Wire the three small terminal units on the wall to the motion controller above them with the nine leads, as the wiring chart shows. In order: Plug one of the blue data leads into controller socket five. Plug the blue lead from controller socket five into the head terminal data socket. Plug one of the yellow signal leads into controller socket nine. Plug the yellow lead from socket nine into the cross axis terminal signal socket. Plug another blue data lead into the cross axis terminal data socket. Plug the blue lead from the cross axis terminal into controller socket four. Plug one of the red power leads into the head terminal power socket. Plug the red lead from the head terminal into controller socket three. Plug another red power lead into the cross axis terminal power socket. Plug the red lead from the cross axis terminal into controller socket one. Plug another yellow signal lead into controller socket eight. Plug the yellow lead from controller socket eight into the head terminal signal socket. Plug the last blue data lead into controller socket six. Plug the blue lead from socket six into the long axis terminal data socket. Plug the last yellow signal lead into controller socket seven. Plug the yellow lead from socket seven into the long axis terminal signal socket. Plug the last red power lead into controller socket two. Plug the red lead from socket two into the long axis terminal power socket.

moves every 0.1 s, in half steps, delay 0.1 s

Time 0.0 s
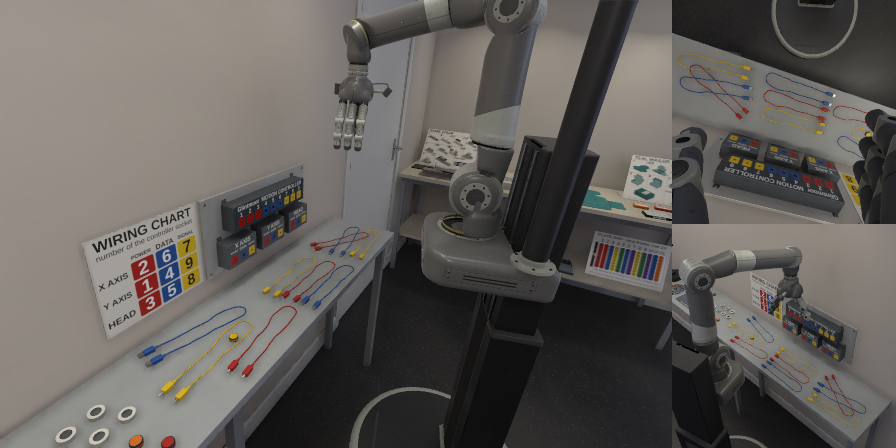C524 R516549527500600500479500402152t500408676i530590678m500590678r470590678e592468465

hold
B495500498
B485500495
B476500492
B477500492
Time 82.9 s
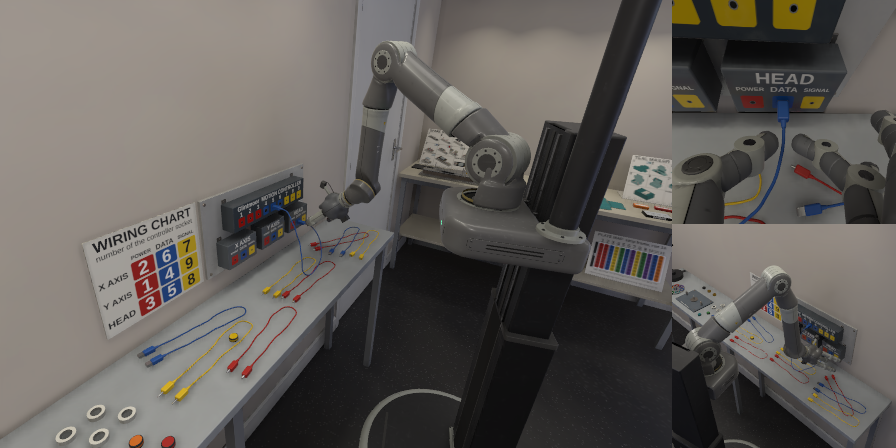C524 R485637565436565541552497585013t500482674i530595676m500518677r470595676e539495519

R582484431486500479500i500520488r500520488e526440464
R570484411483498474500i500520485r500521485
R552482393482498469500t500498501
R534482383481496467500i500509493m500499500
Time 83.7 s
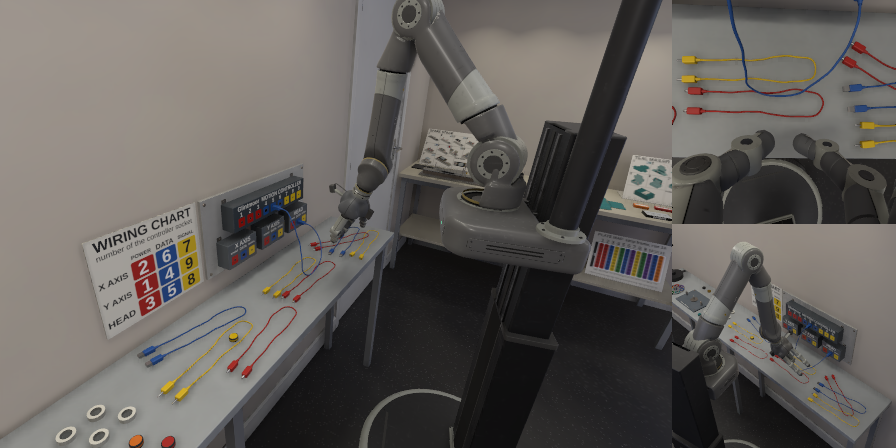C524 R509630519469593519549498587018t500478676i530625657m500519678r470624657e547470493

R415516409482494469500t500504498i500498502m500494498r500499501
R394524429484494476500t500501500i500501499m500501501r500501499
R383528447487496481500t500500501e437556495
R378530460490496484500t500499501e435566501
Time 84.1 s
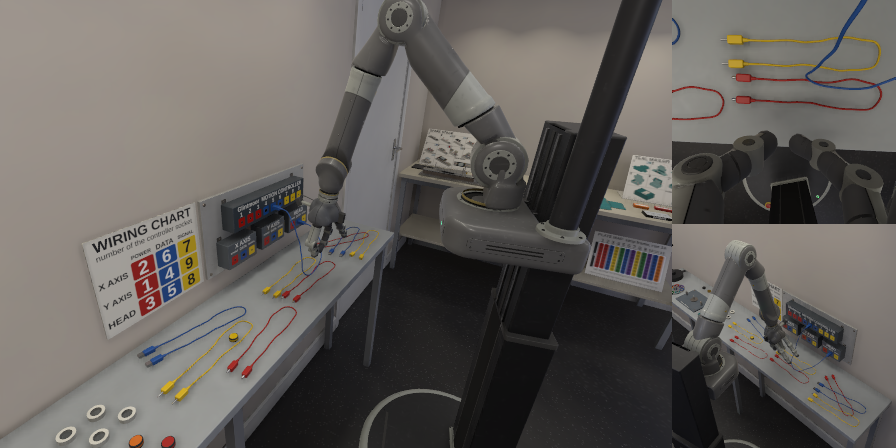C524 R490634500489599506545500589012t500481675i530624657m500516677r470625657e537474482

R384536468493496487500i500502498r500501499e433574500
R394542469493496489500i500504496
R425552479494498492500i500504496r500503497
R455558488497498497500
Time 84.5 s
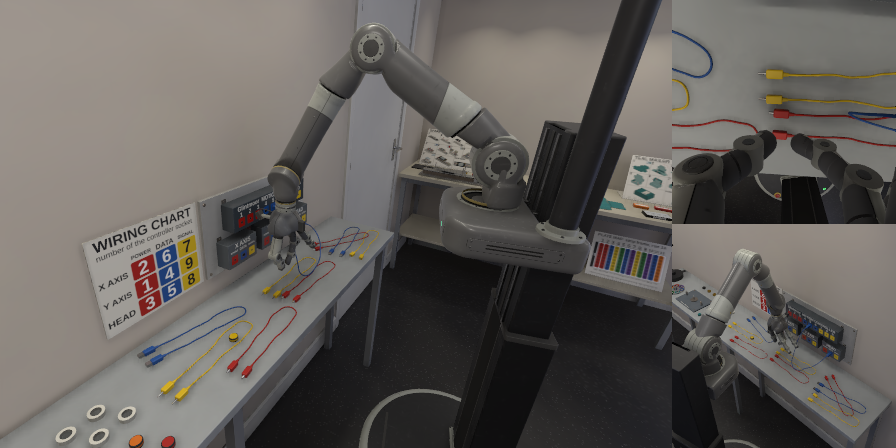C524 R465643493499600500543500590014t500480676i530622659m500517678r470623659e522490482

R479548493i500504496
R494532498i500503497
R502514501
R502504501
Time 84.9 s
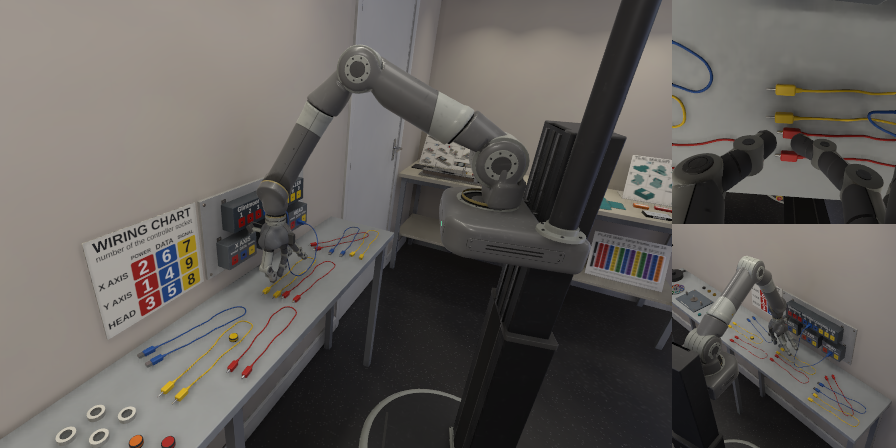C524 R461652492501600499543500591014t500480676i530622660m500517678r470622659e515501482

Ri500503497
hold
R500502500
R500512500
R500522500i500503497
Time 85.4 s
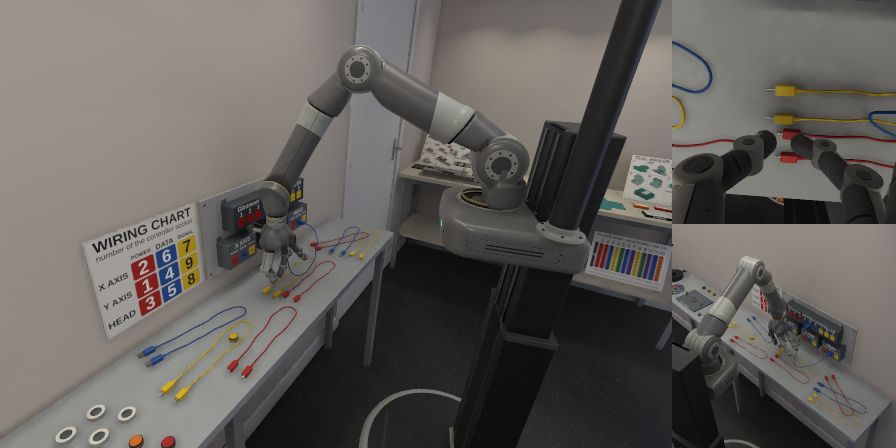C524 R461653492500600500543500591014t500480676i530621660m500517678r470622659e515501482

R500530500
R502534501500498500500
R502532501i500503497
R500528500502500501500
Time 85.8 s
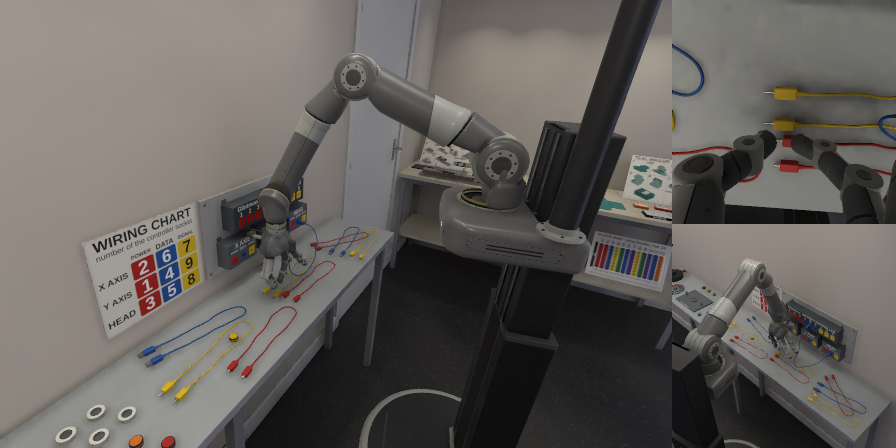C524 R461659492500600500542500591014t500480676i530620661m500517678r470622659e513506483

R500522500i500503497
R500518500i500503497
R500516500i500503497
R501514498i500503497
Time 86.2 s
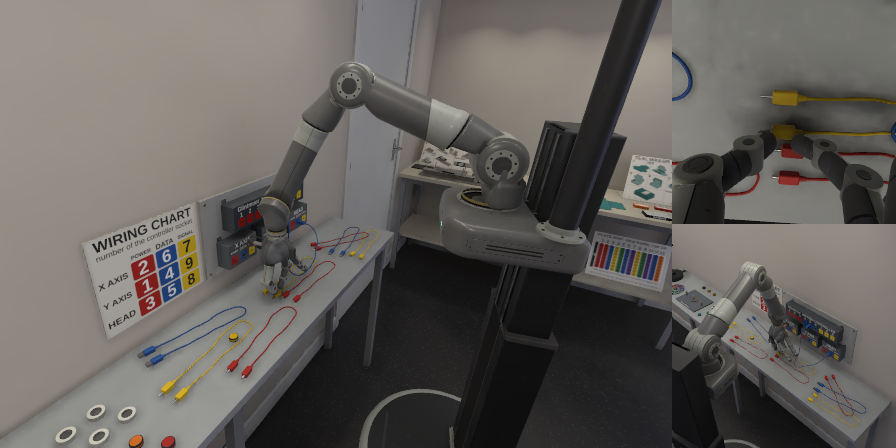C524 R462664492500600500542500591014t500480676i530619662m500517678r470622659e511510482

R497508491i500503497
R490502478
R487504469t500501500m500499500
R484504464
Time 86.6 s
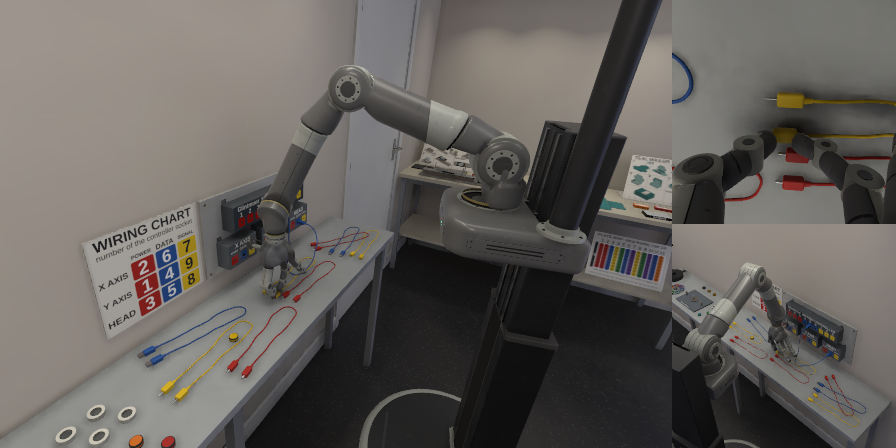C524 R460666490500600501542500591015t500480676i530616664m500518678r470622659e510512480

R486504464i500506495
R488502471
R493500481m500497500
R498494493t500498500i500505496m500499500
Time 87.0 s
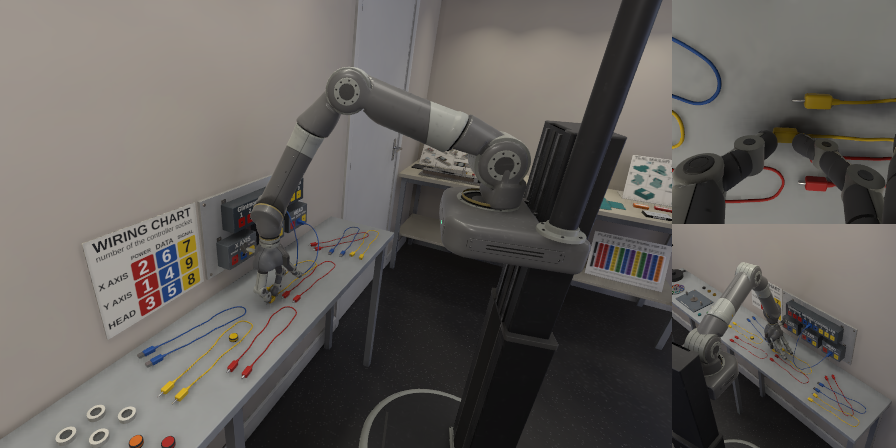C524 R458666484500600501542499591015t500481676i530616664m500519678r470622659e509512475

R501486498i500505496
R500478500t500496500i500505496m500503500
R503472499498496499500i500504496
R505470497500488500500i500503497m500503500e513474512
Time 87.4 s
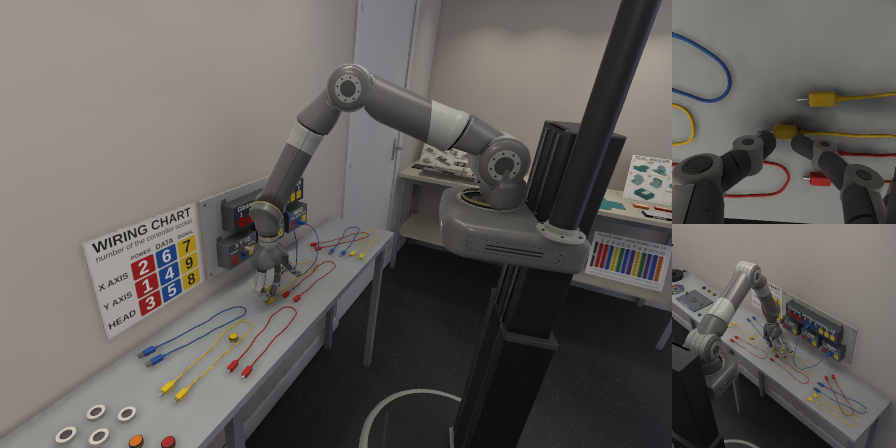C524 R457663483500600501542500591015t500479676i530622660m500518678r470622659e509510475

R509476497500476500500e513476512
R515484492500462500500e509482511
R520486489500450500500
R524486489501444498500
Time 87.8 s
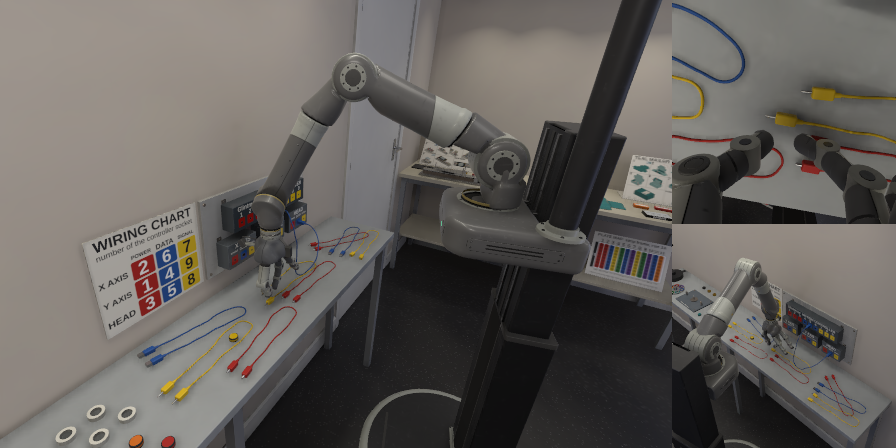C524 R459658481499600500524500597020t500477676i530624657m500521678r470622659e512505477

R525486487501440498500
R527486487500440500500
R524486489498440499500
R522486490499438497500
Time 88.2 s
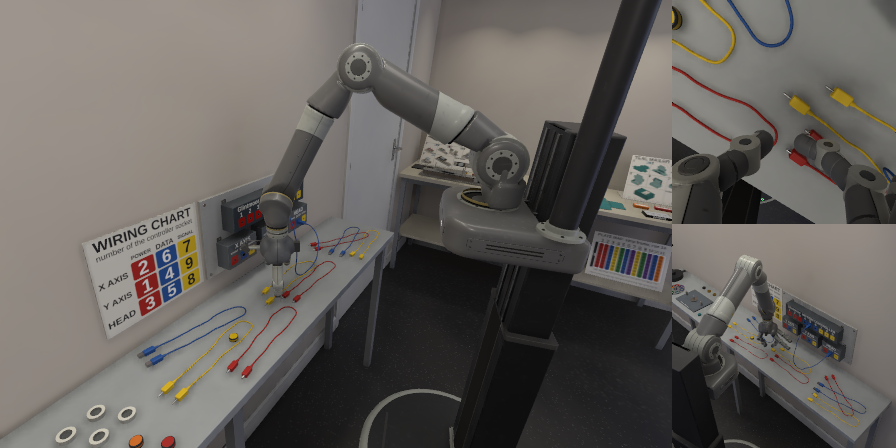C524 R465655479499600501478499598021t500477676i530624657m500521678r470622659e515500480

R517490493501438498500
R511492493500440500500
R500496500500442500500
R489500507500446500500
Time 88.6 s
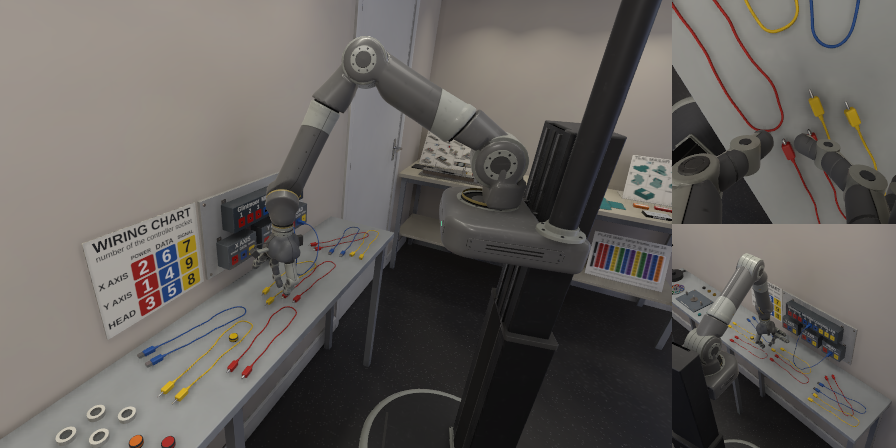C524 R468652476500600500435499576021t500477676i530624657m500521678r470622659e517497483

R482506511498454499500e499520535
R477510512499464497500e498526535
R482514511500476500500
R490516505500486500500
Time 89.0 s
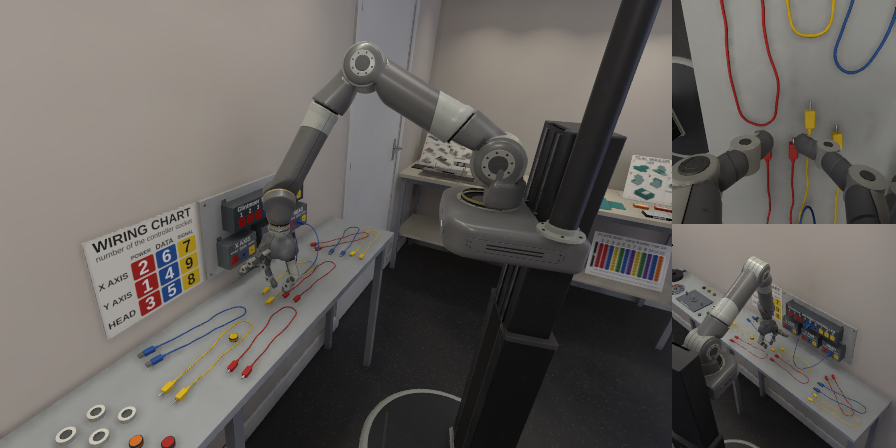C524 R465653479500600500412500548021t500477676i530624657m500521678r470622659e517501490

R497510501500494500500
hold
hold
hold
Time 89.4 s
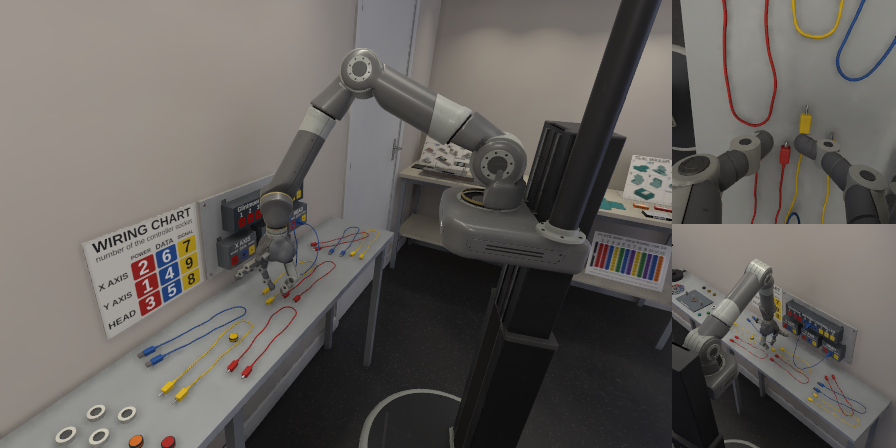C524 R464655479500600500409500542021t500477676i530624657m500521678r470622659e517504491

R492510504
R482522509
R479530514
R476534516
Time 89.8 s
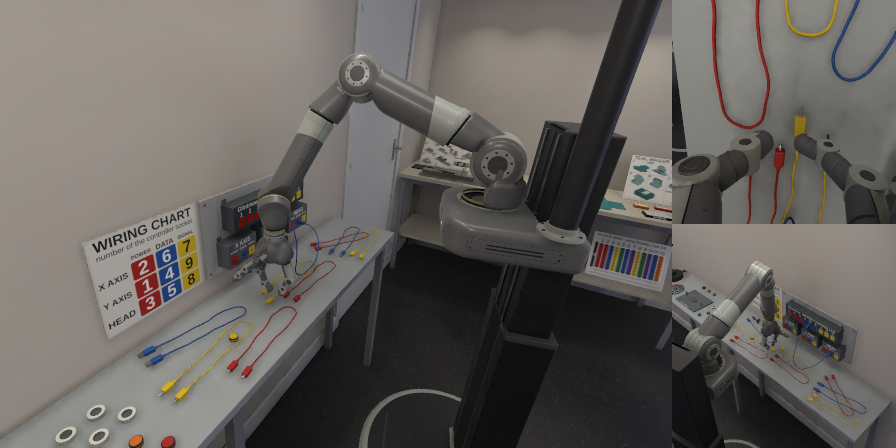C524 R461659481500600500409500542021t500477676i530624657m500521678r470622659e515506492

R479534512501502503500
R485530508
R492524504
R499520502500500500500
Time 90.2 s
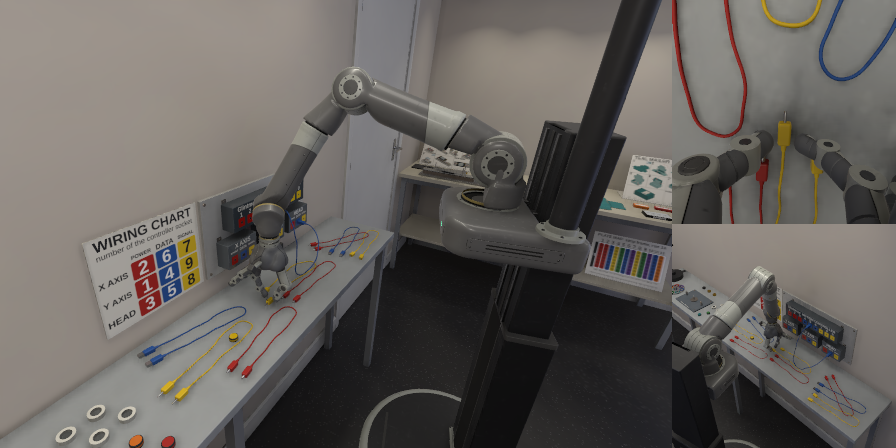C524 R457666483500600500410499543021t500477676i530624657m500521678r470622659e512514492

R499514502
R500510500t500505500m500496500r500502498
R500506500m500495500
R500506500t500505500m500495500
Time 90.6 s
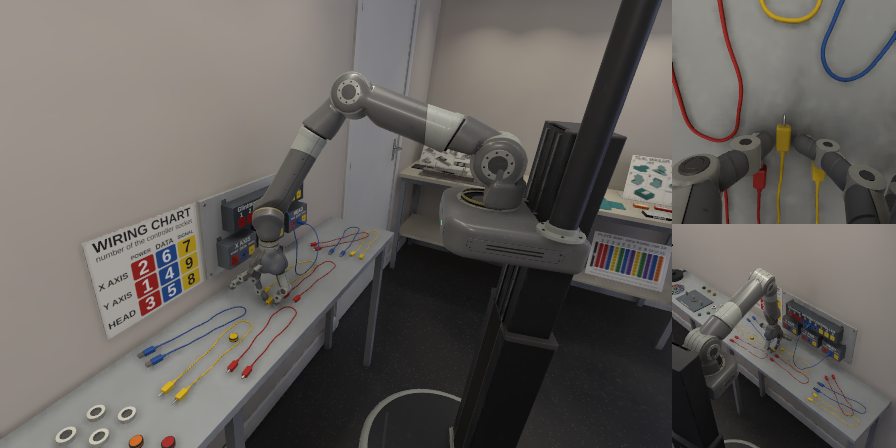C524 R457668483500600500410500543018t500478676i530624657m500519678r470622659e512517492

Rt500505500m500495500
Rt500505500m500495500
Rt500502499m500497499
Rt500505498i500496504m500493497r500501499
Rt500508497i500493506m500488495r500496503
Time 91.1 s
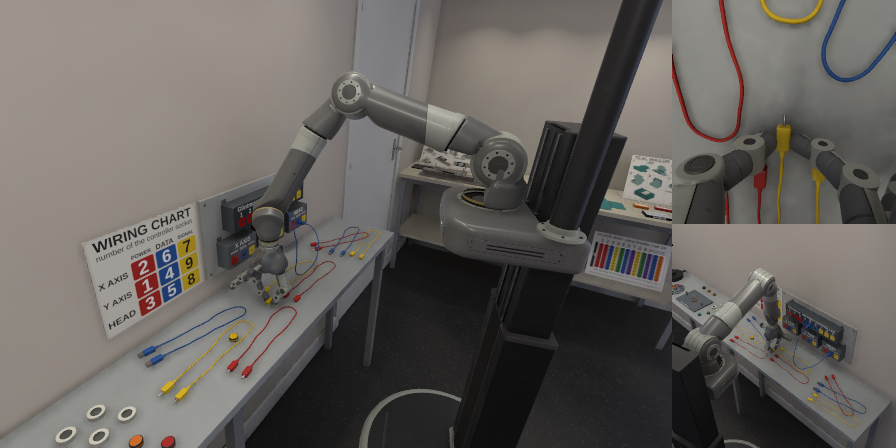C524 R457668483500600500410500543012t500481676i530624657m500516679r470621660e512517492

Rt500508497i500493506m500489495r500493506
Rt500508497i500492506m500489495r500492506
R500504500i500492506r500494504
R500496500t500508497i500492506m500489496r500495503
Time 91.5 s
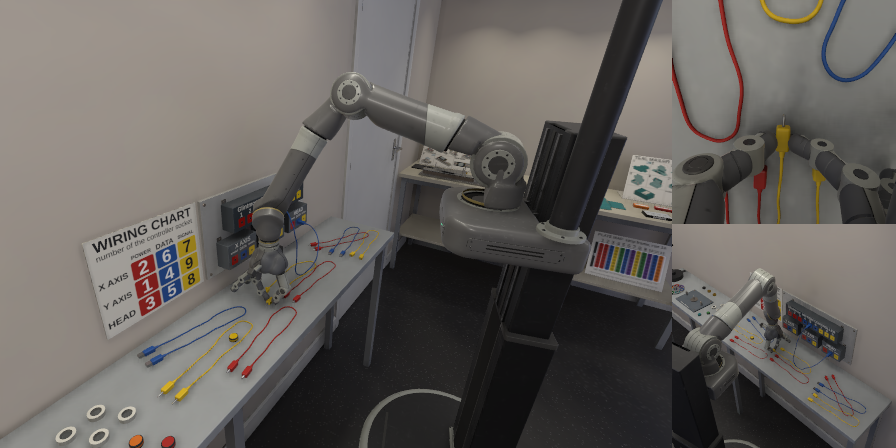C524 R457668483500600500410500543010t500481676i530617663m500514678r470614666e512517492

R498484499i500492505r500494504
R500464500i500492505r500493504
R501446498500502500500i500492505r500493504
R498430493497506501500i500492505r500496502
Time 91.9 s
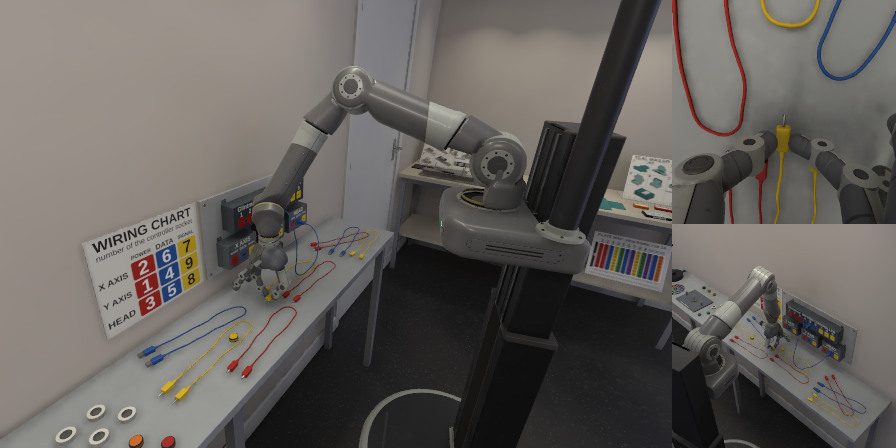C524 R457663483499600500410499543010t500481676i530606671m500515678r470605672e513514492

R495420488496512501500r500496502
R492406479495522503500i500497502r500496502e533436502
R489394469492528504500
R490386465492532504500r500496502
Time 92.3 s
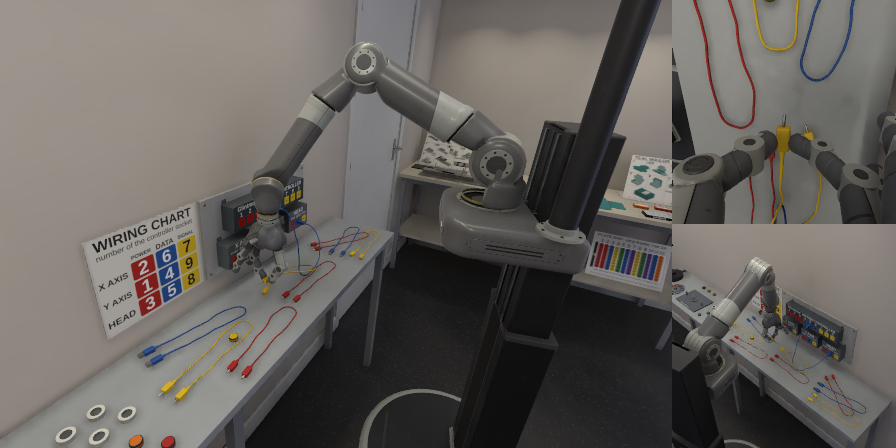C524 R456643479497600497416499554010t500481676i530600675m500515678r470600674e519500492

R489384463492532504500i500501499
R489384461492532506500
R489384463492534506500
R489384463492532506500i500498500r500498500
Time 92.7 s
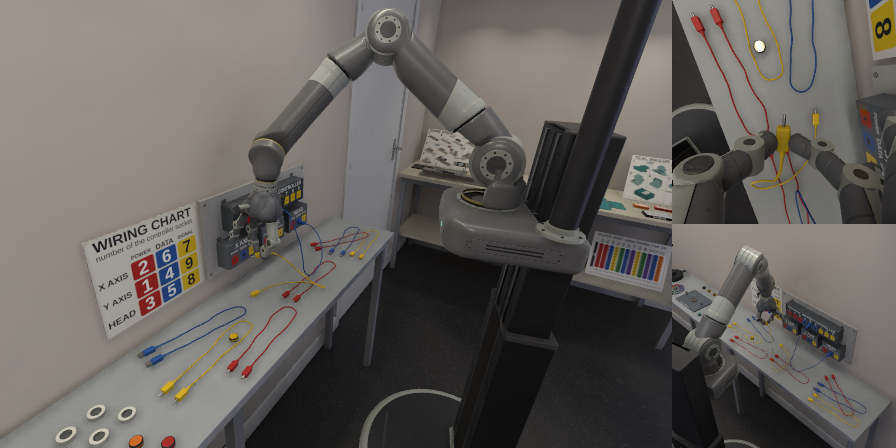C524 R453617471490599493432498574010t500481676i530601674m500515678r470597676e529483488

R489384463492532506500e553444477
R489384463494532506500i500496502r500498500e554446473
R488384465494532506500i500496502
R489384461496532507500
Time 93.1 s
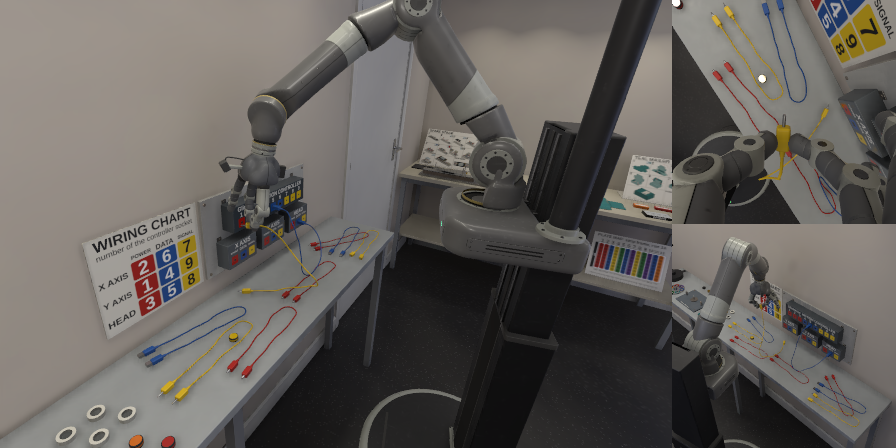C524 R451594464484598492451499587010t500481676i530598675m500515678r470595676e542469481

R489384461496534507500
R489384461495534509500
R488384465497532510500
R488386465500530508500
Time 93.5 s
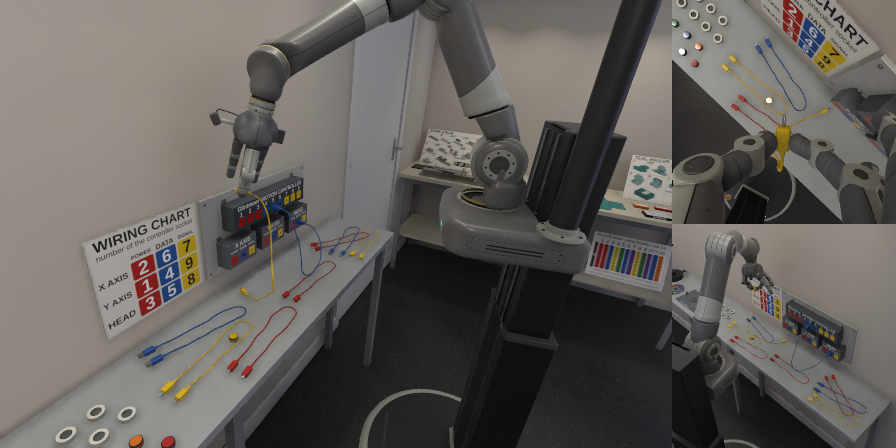C524 R448565454474596494478500598010t500481676i530595676m500515678r470594676e554459472

R490392464500530508500
R490402465500528508500
R491420474500524506500
R493474487501518504500
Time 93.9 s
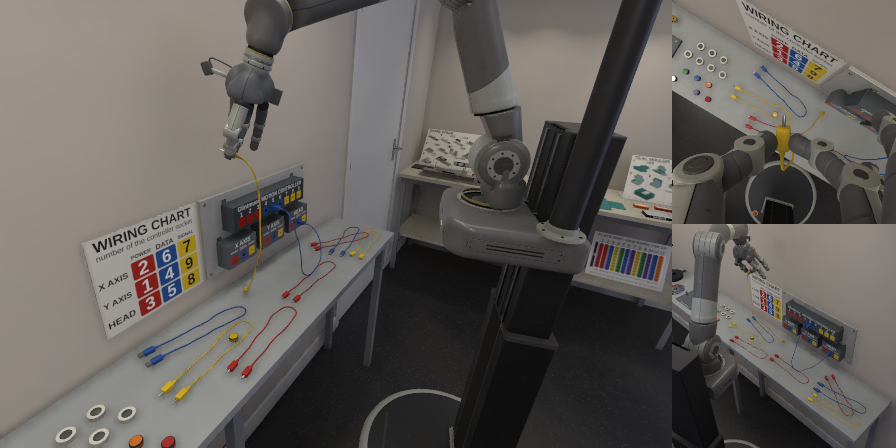C524 R445541447467594501501500600010t500481676i530595676m500515678r470594676e562455464

R497526503501512503500
R500554519504508501500
R504560533510508503500
R510562549515514505500
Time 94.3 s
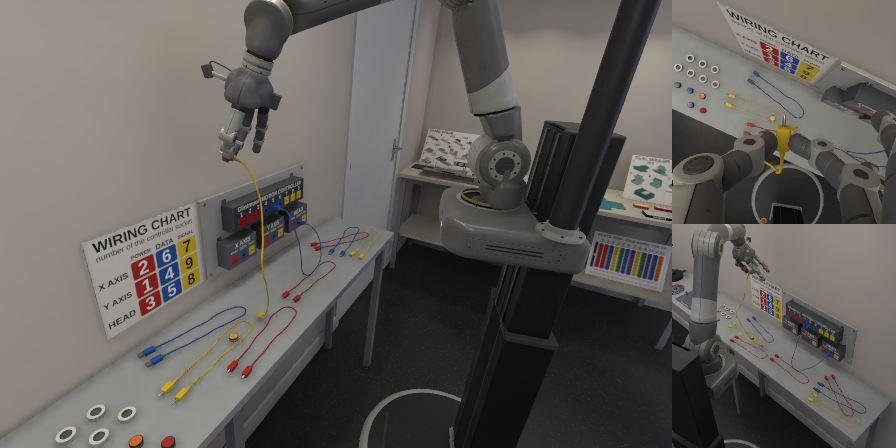C524 R445547449466594506511497599010t500481676i530595676m500515678r470594676e562455462

R510564562522520505500e487506496
R510566568525524501500
R509566572527526502500
R505564571527524502500
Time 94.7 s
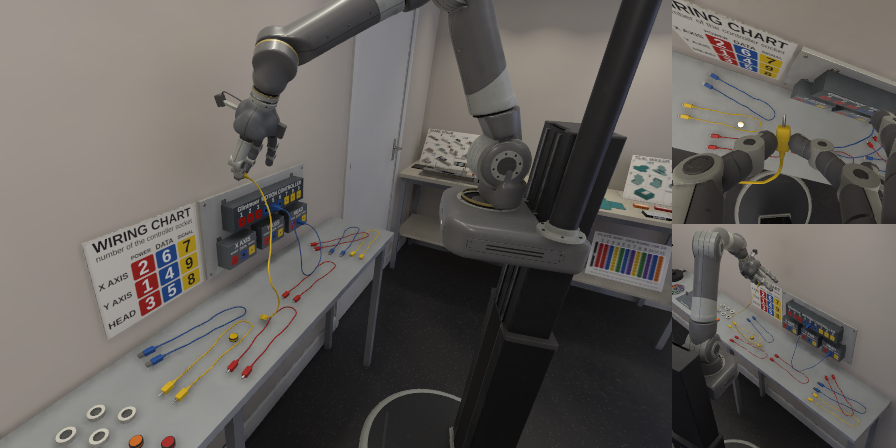C524 R447559461466591523524484596010t500481676i530595676m500515678r470594676e559456461

R498562566523520499500
R487560563520518498500
R473556559517514499500
R464550548513510498500
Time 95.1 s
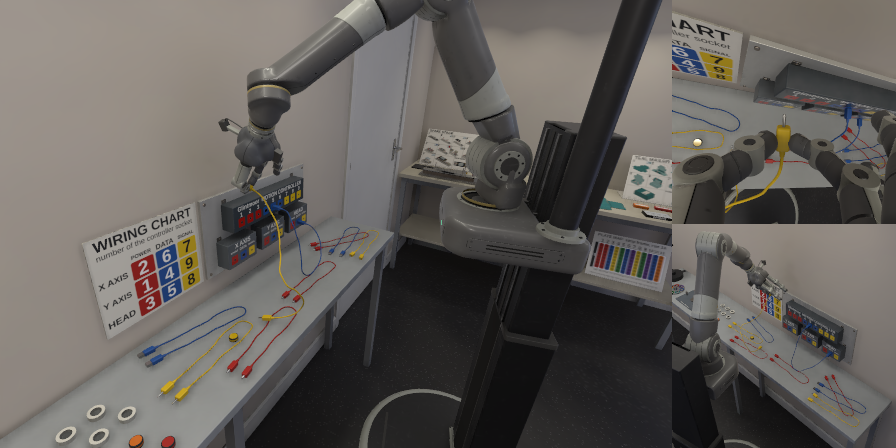C524 R446575478473585545540467586010t500481676i530595676m500515678r470594676e549462458

R458542539509506499500
R454538534
R453534529
R456528526
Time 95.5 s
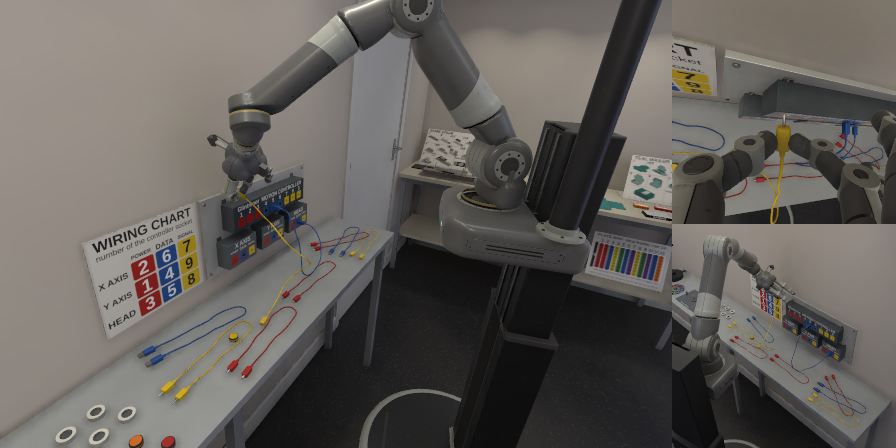C524 R436584487476583551543462582010t500481676i530595676m500515678r470594676e536471458

R459524523
R470518516
R480512511
R490506505
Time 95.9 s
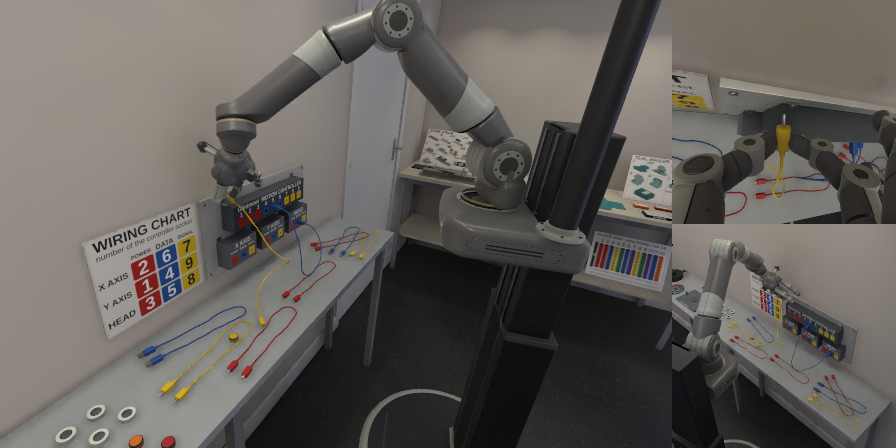C524 R428589492476583551543462582010t500481676i530595676m500515678r470594676e529478459

hold
hold
hold
hold
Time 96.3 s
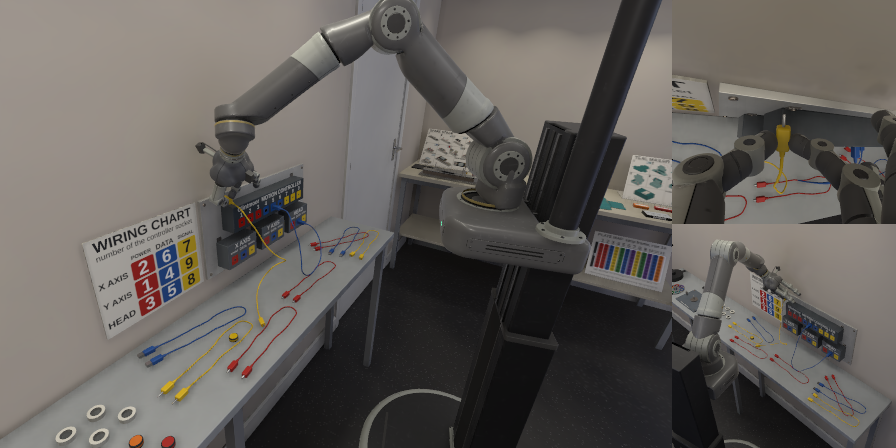C524 R427590492475583551543462582010t500481676i530595676m500515678r470594676e528479460

hold
hold
hold
hold
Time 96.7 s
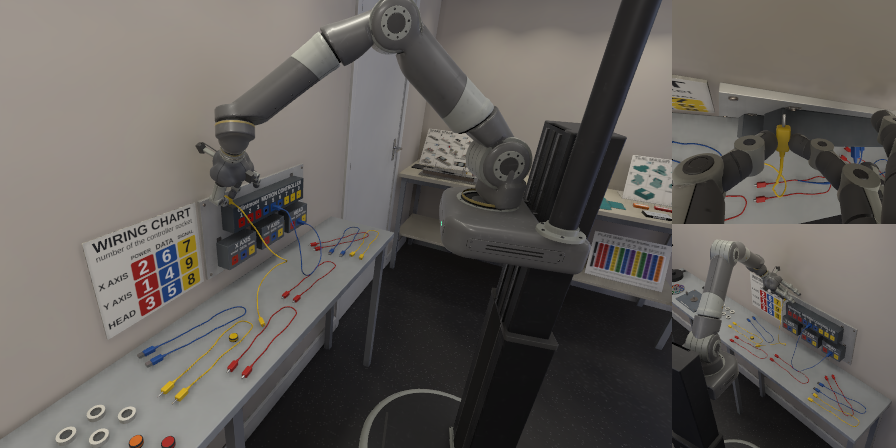C524 R427590492475583551543462582010t500481676i530595676m500515678r470594676e528479460

hold
hold
hold
hold
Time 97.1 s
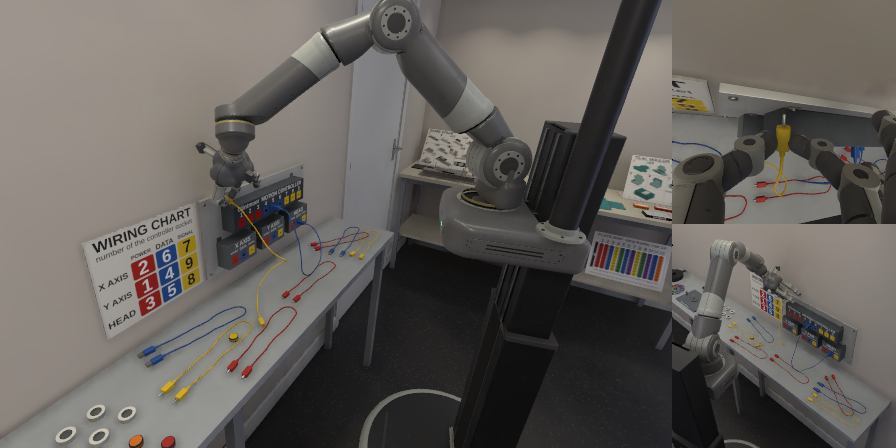C524 R427590492475583551543462582010t500481676i530595676m500515678r470594676e528479460

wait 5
R501506503
R503512503500502500500
R503512505t500507498m500491496
R503510503
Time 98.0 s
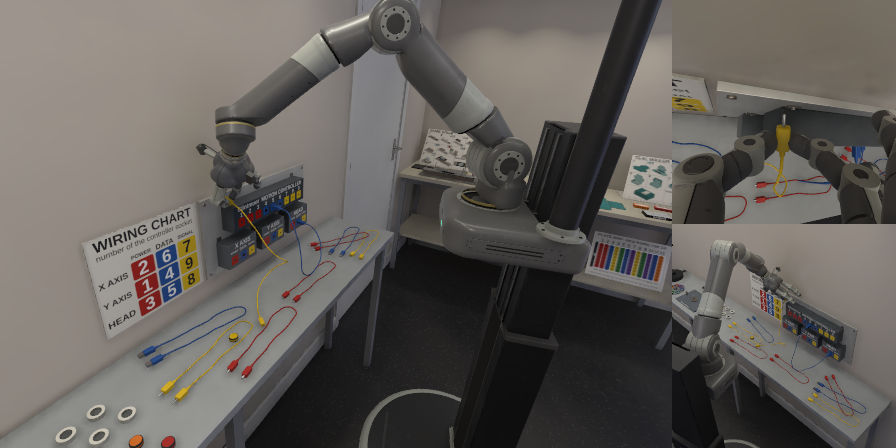C524 R428591492475583551543462582010t500481676i530595676m500515678r470594676e527479460

R503510503m500491497e498502508
R501508504t500506498
R498506506
R496504505
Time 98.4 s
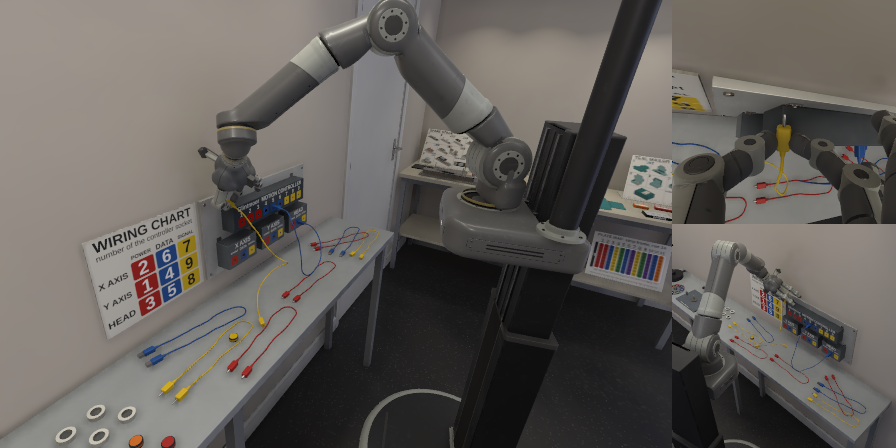C524 R428593493476583551543462582010t500482676i530595676m500515678r470594676e526480461

R496506505
R494508506
R496508507503498505500
R501506504507494513500
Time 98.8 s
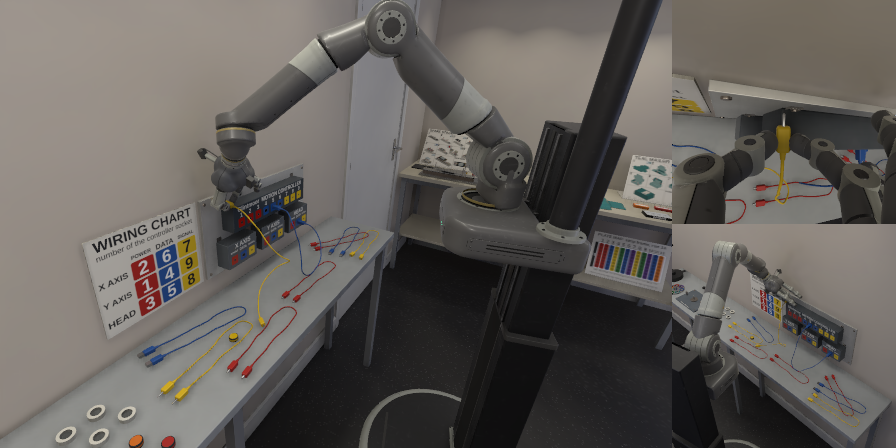C524 R427594494476583551543462582010t500482676i530595676m500515678r470594676e525481461

R504504501511490520500
R504506499514488528500
R504506499512490523500
R503504499505494512500
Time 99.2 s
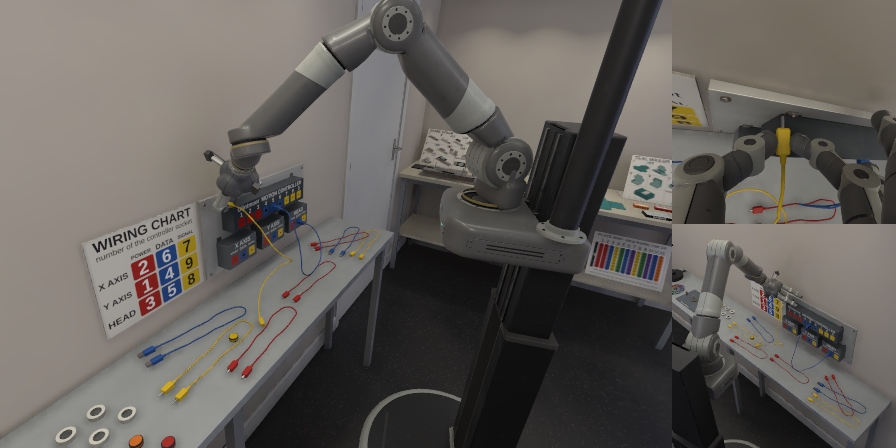C524 R427595495461574555543462582010t500482676i530595676m500515678r470594676e528479454

R501502503502498507500
R501500503503498505500
R508518500502498501500e497512457
R520540504501500496500e493532416
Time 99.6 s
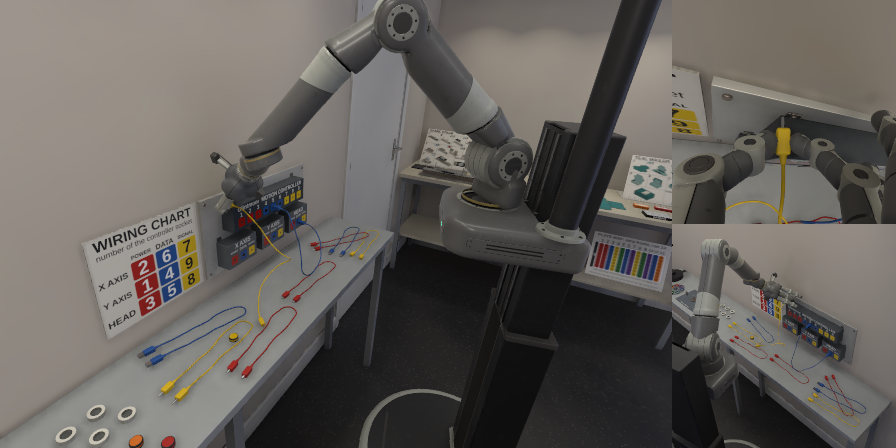C524 R427595495454570555543463582010t500482676i530595676m500515678r470594676e529478450

R520540504e494544391
R511526504503500503500e501552383
R494504500503498509500e510554386
R489500501503496509500
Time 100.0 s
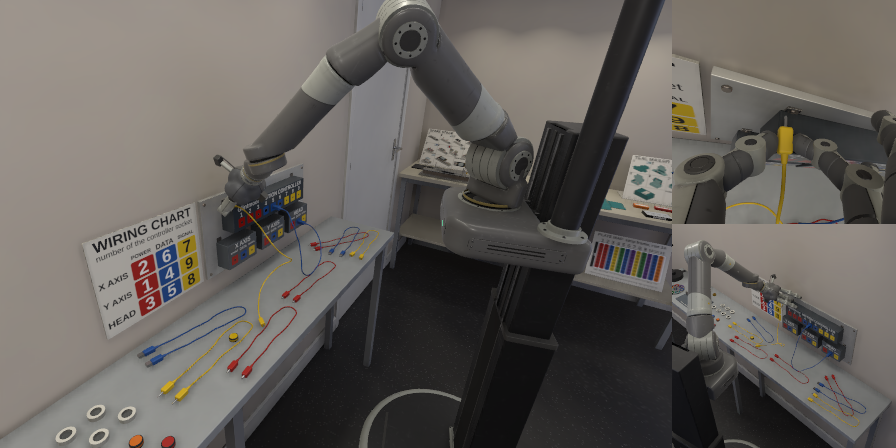C524 R429596495452567557543462582011t500483675i530595676m500517677r470594676e530484428

R491500501503496509500
R499500502502498507500
R502500501502498507500
R504506501503498509500
